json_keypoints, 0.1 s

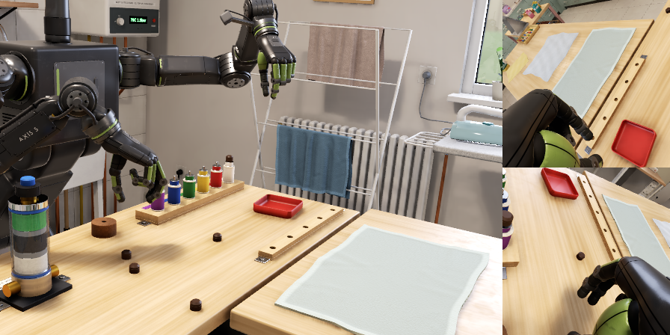R 471 -198 108, 0 0 -100, 67 74 0, 40, tips 15 19 125, 24 74 125, 6 74 125, -10 40 66, -22 39 60. L 520 221 283, 0 0 -100, -88 47 0, 8, tips 15 -30 125, 16 -64 126, 6 -43 74, -10 -40 66, -21 -39 59. Base. Camera 1220 -1014 476, -50 83 -26, 85 53 6
{"right": {"points": [471.4, -198.4, 228.1, 451.0, -220.7, 108.2, 491.1, -176.3, 108.1], "thumb": [15.3, 19.2, 124.6], "index": [23.9, 74.1, 125.3], "middle": [5.8, 73.9, 125.2], "ring": [-10.1, 40.1, 65.8], "little": [-21.8, 38.8, 59.6]}, "left": {"points": [520.5, 220.6, 402.8, 508.0, 227.3, 282.8, 532.9, 213.9, 282.8], "thumb": [15.0, -30.3, 124.5], "index": [15.6, -64.1, 126.0], "middle": [6.3, -43.0, 73.7], "ring": [-10.1, -40.0, 65.8], "little": [-21.1, -39.2, 59.4]}, "base": [0.0, 0.0, 0.000]}

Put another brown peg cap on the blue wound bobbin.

{"right": {"points": [487.2, -230.8, 202.0, 465.6, -251.9, 82.1, 507.9, -209.7, 81.9], "thumb": [15.4, 19.3, 124.6], "index": [23.8, 74.0, 125.3], "middle": [5.8, 73.8, 125.2], "ring": [-10.2, 40.2, 65.9], "little": [-21.5, 38.7, 59.6]}, "left": {"points": [520.5, 220.4, 402.6, 507.9, 227.1, 282.6, 533.0, 213.6, 282.6], "thumb": [15.0, -30.3, 124.7], "index": [15.3, -64.2, 125.6], "middle": [6.2, -43.1, 73.9], "ring": [-10.2, -39.8, 65.7], "little": [-21.1, -39.2, 58.7]}, "base": [0.0, 0.1, 0.000]}
